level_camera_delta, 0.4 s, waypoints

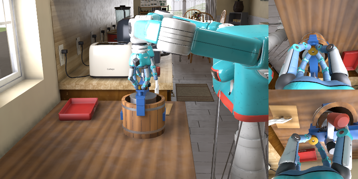R 37 314 1320, 0 100 0, -84 0 -54, 19, tips 0 -16 122, 78 0 121, 0 16 122, -81 0 120. L 14 316 1154, -1 100 0, -81 -1 -58, 19, tips 0 16 122, 17 0 122, 0 -16 122, -15 0 122. Base. Camera 534, -1 28 96, 100 3 0

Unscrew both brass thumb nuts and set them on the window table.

R500500500500532500507t500496500i502500499m500504500r498500499 L500499500500532500507t500504500i504500500m500496500r496500500 B500500500
